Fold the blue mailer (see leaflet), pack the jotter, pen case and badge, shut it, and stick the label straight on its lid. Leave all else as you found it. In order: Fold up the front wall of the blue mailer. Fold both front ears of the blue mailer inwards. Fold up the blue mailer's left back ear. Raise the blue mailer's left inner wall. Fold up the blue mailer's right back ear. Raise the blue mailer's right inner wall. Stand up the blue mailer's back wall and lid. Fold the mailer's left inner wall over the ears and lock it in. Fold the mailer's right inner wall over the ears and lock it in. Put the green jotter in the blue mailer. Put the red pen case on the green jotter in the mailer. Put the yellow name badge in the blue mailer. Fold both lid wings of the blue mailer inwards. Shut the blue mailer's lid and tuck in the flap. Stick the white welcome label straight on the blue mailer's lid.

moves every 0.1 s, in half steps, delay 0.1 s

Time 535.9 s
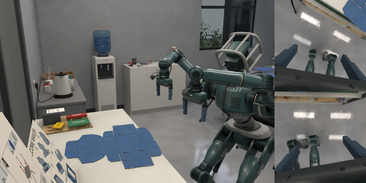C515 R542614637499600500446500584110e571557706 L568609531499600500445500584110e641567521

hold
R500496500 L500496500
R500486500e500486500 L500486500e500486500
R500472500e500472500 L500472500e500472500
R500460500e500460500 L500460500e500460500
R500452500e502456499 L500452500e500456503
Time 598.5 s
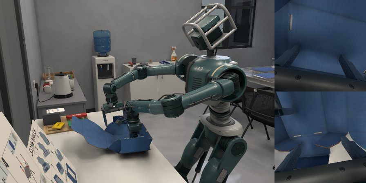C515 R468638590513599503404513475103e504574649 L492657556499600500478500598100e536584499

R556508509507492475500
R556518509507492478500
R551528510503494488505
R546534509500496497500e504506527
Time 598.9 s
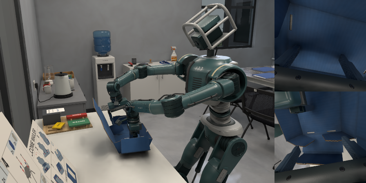C515 R478636592520598506407521471108e504574653 L492657556499600500478500598100e536584499

R539536507499496506500
R522536504495496513500
R511534502493496517500 L502538496502500499497
R504532499493496515500 L502516496502500499497
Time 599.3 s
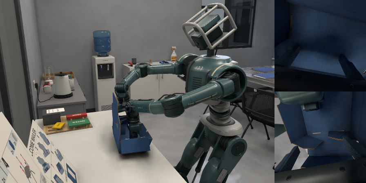C515 R484640593508600503405508470110e506573661 L492657556499600500478500598100e536584499

R500532497494496512493 L501486494502500499497
R495536493496502508500 L501442492
R496536491499508506489 L496396491503500500500
R495538489501512504500 L498382484515498507500e519442447
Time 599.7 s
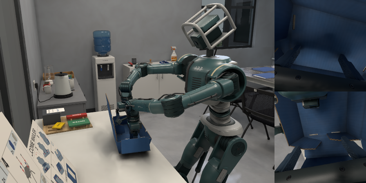C515 R483639592501600500405501469098e506573661 L493649555500600500478500598097e537579496

R495536489500512503491 L501392470531496512500
R495534496500510503500 L505420438544496517500
L505448408550496521500
R500530503 L507470387552494522500
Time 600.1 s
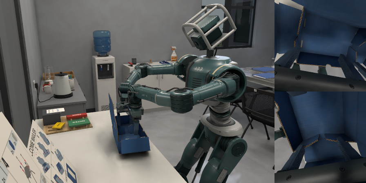C515 R482640589499600499403499475082e506574660 L494629546489597523478475594097e552575474

L507480387553494523500e644526402
L499502392553496523500e632530430
L491526405550496521500e603534458
L485546434533496516500
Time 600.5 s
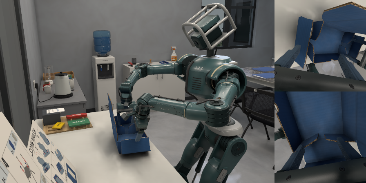C515 R482640589498600499403498476082e506574660 L495626524473578556482439577097e579581459

L481548470516498508500
L485534493
hold
hold
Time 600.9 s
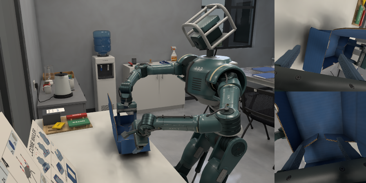C515 R482640589498600499403498476082e506574660 L493633517468570564485429569097e580585459

hold
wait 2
L497504502
hold
hold
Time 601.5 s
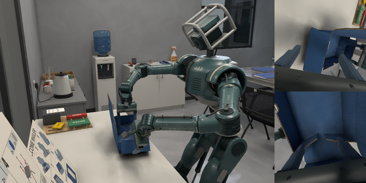C515 R482640589498600499403498476082e506574660 L493634518468570564485430569097e580585459

hold
L497512507
L497526512
L495538521502498499500
L493544525
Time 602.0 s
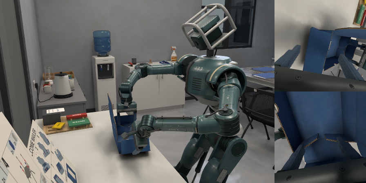C515 R482640589498600499403498476082e506574660 L493637519468570564485430569097e579587460

L492546533
L490538537
L489516540
L489494540504500502497
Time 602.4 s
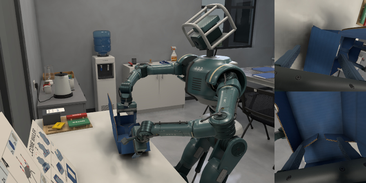C515 R482640589498600499403498475082e506574660 L491645527467570564484429569097e575591462

L490474534512500503500
L491464526520500503492e500500500
L491464521525500504500
R502530506502500496500 L491470521529500506495
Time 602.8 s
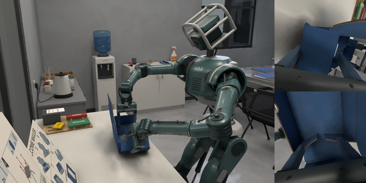C515 R482640589498600499403498475083e506574660 L490639533466562570486423562087e575591463

L492480520526500506500
L492488520521500505486
L493498517
L495508511499500498481
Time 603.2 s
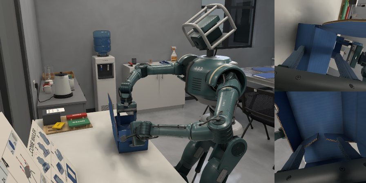C515 R482640589499600499403499475082e506574660 L489635537464548580489413548069e576596464

L496516505482500496500
L498520504467500492489
L499520506452500488500
L497520507441500486500
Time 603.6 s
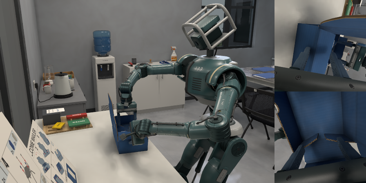C515 R482640589499600499403499475082e506574660 L489638538467566568485426565049e571590464

L495520506432500484500
L496520505426500482494e410440550
L497520502424500483500e406444565
L496522498428500485493e413458574
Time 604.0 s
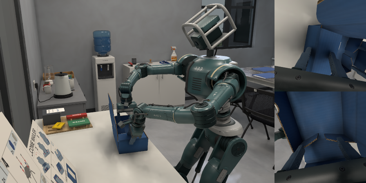C515 R482640589499600499403499475082e506574660 L489641539475591533480462590043e554577473

L494528495442498495500e437476563
L491534491456498507490
L491540487472498523500
L491540487484500533478
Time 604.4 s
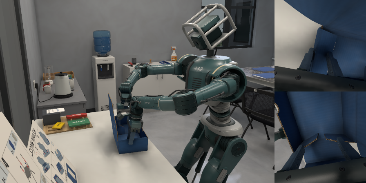C515 R482640589499600499403499475082e506574660 L488646538474597495478499597027e545575483

L491538484492500537500
L491538484494500536500
L490532490495500528500
R502530506 L492524496497500517500
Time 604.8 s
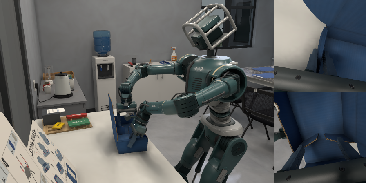C515 R482640589499600498403499476082e506574660 L487649535449586488478500598010e548578480

L493520497499500508500
L493516497500498503500e500504500
L494516499500498500497e496502505
hold
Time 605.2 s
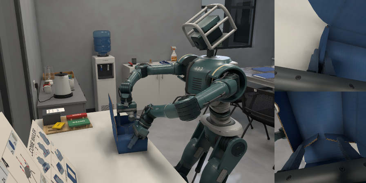C515 R482640589499600499403499476082e506574660 L487649535444582487478500598009e548579479

L494524499
L496532498
L496542498499498498500
L498550497497498495500
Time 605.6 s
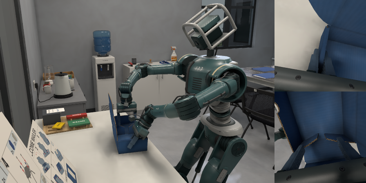C515 R482640589499600499403499476082e506574660 L486650535443581487478500598009e548580480

L499552496495498493504
L501550494493498493500
L501548492488498494500
L501550492485498493510
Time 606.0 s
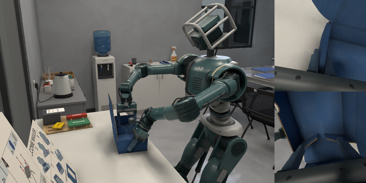C515 R482640589499600499403499476082e506574660 L486653535443581486479502598010e547581481

L501552492488496494504
L500548493
L498548494
L497550492
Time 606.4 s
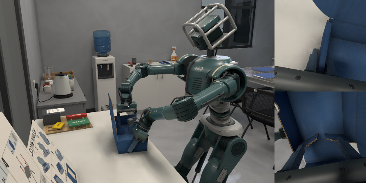C515 R482640589499600499403499476083e506574660 L487655535447583483479507598015e546581482

hold
L497546492493496505512
L497530495497496507500
L494512499502496506520e502504499
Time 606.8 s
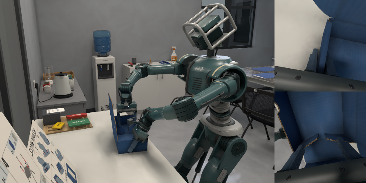C515 R482640589499600499403499476082e506574660 L487655535447583483479507598023e546581482

L493496507507496503500e500494497
L491482511512498499500
L493482510
hold
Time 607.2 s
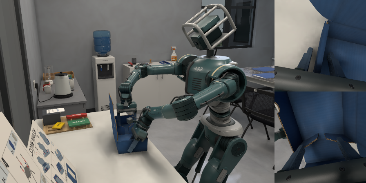C515 R482640589499600499403499475082e506574660 L486652536448585488478500598038e546579481

hold
hold
hold
hold
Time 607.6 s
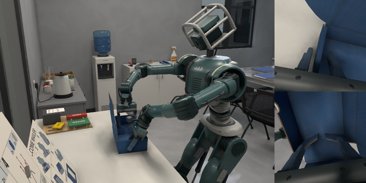C515 R482640589499600499403499475082e506574660 L486652537448584488478500598038e546579481

hold
L499506498
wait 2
L497502500
hold
L498504497500500503468
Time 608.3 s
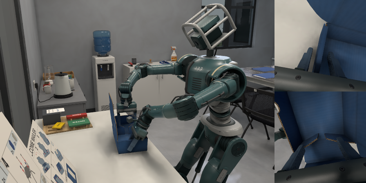C515 R482640589499600499403499475082e506574660 L486652536448584488478500598038e547580481

L499506491497500507500
R500520507 L500508490499500508500
R499504508
R496478508503500498516e500482503 L499504498
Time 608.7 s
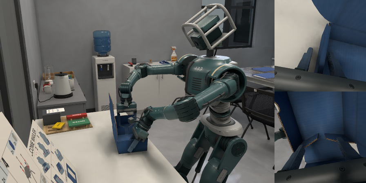C515 R482640590500600500403500475084e506574660 L486653535444582487478500598031e548581480

R493448507500502497500e500470507
R492428513490526490500e506470525 Le500500500
R491432529476564473500e517490559
R486450549465594461500e532508590
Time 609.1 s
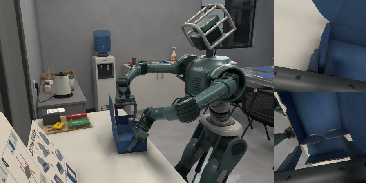C515 R481628592508599491400507495098e507570666 L486653535444582487478500598010e548581480

R486468566461604456500e549520610
R487484575460606455500e563524615 L500502500500500500497
R483492576460604457500 L500502500500500500497
R479512557460604457500 L500502500500500500497
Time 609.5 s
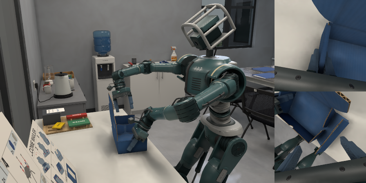C515 R478623607516587453429543555098e519574689 L486653535444582487478500598009e548581480

R471536525460604457500 L500502500500500500497
R470550499467584464500 L500502500500500500497
R475544489480550480500 L500502500500498500497
R485528489491522491500 L500502500500500500497
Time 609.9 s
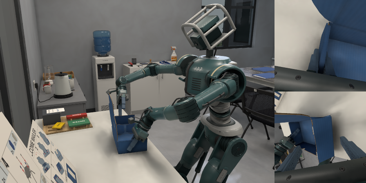C515 R472631610500570429481570569098e528581698 L486653535444582487478500597009e548581480

R494512492498506497500 L500502500500500500497
L500502500500500500497
L500502500500500500497
L500502500500500500497
hold
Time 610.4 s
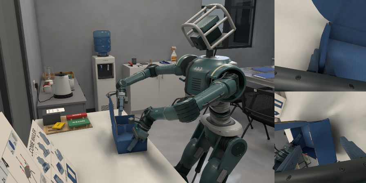C515 R472632609499570428484571569098e528581697 L486653535444582487478500598009e548581480

L500502500500500500497
R503500500 L500502500500500500497
L500502500500500500497
R503500500 L500502500500500500497
L500502500500500500497
L500502500500500500497
R499502498 L500502500500500500497
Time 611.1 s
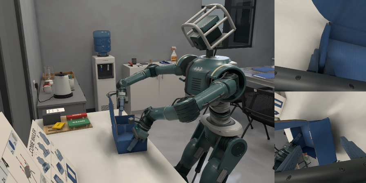C515 R472632609499570428484571569098e528581697 L486653535444582487478500598009e548581480

R500510493e494496495 L500502500500500500497
R501522484 L500502500500500500497
R501532474
R504540468 L500502500500500500497
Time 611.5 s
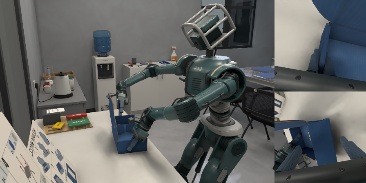C515 R472636606499570428484571569098e526582696 L486653535444582487478500598009e548581480

R506540464
R508538463
R509518461497500500500 L500502500500500500497
R509496461494500499496 L500502500500500500497
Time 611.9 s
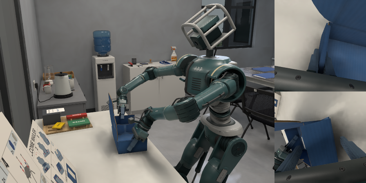C515 R474643598499569428484571568098e523586691 L486653535444582487478500598009e548581480

R507474468489500498500
R506462474480500497489 L500502500500500500497
R504462478474500494500
R504470478473500493495 L500502500500500500497
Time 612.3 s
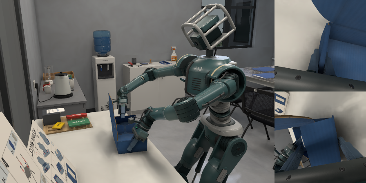C515 R475637592501560420486579559087e524588691 L486653535444582487478500598009e548581480

R505478477475500493500 L500502500500500500497
R507486478479500495486
R504496485
R501506492500500500480
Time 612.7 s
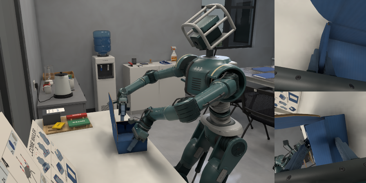C515 R476634588503548412489587548068e525592690 L486653535444582488478500598009e548581479

R501514494518500504500e487476495
R502518496533500508489e475456489
R503518493547500511500e464440477
R504518492561500513500e453430458
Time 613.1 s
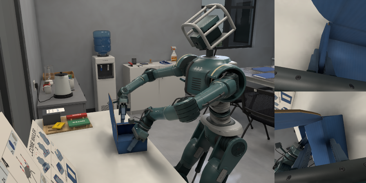C515 R476637588500565424485575565049e520584688 L486653535444582487478500598009e548581480

R503518493569500514500e446424438
R501518494573500517494e444428417
R499520498574500518500e447436402 Le500504500
R499520498570500519492
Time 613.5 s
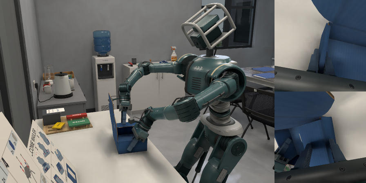C515 R477640586491593465478532592043e510570672 L486653535444582487478500598009e548581480

R492526503555502522500
R491532504536502526490
R487540509516502533500
R486538508498500538478
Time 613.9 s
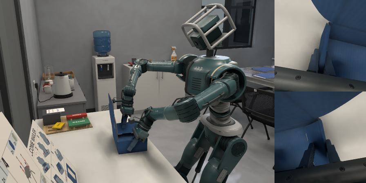C515 R475646588469595493478499597025e505566659 L486653535444582487477500597009e548581480

R487534509492500540500
R490532510491500536500e504524512
R490526507493502527500e503524508
R494520502493502517500e502518506
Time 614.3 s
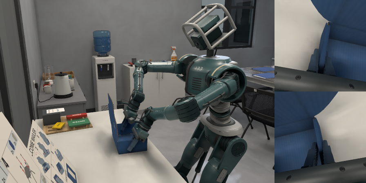C515 R473648589448585488477499597011e506569663 L486653535444582486477500597009e548581480

R494516499497500510500
R494514499499500506500
R494514499500502503496
R494516499
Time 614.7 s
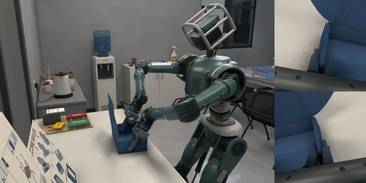C515 R473648589444582487477500597010e506570663 L486653535444582486477500597009e548581480

R494522499
R494532499
R497542500502500499500
R497548500504500499500
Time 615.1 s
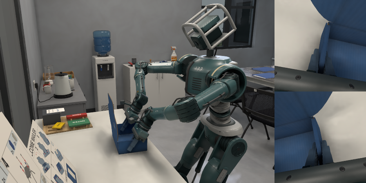C515 R473650589443581487477500597010e506572663 L486653535444582486477500597009e548581480

R498544501509500499500
R500544503509502499497
R499540506512502499500
R499544506516502501510
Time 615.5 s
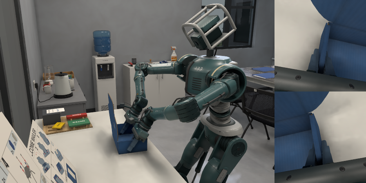C515 R473653589443581489477497597010e506573661 L486653535444582486477500597009e548581480

R499546506513502501504
R499544506508502501504
R498540504
R496542505
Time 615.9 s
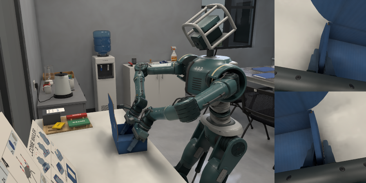C515 R473654590445583492476493597017e506573660 L486653535444582486477500597009e548581480

hold
R495538503502502506508
R496522501497504507500e500514493
R496504498495504506513e500502500
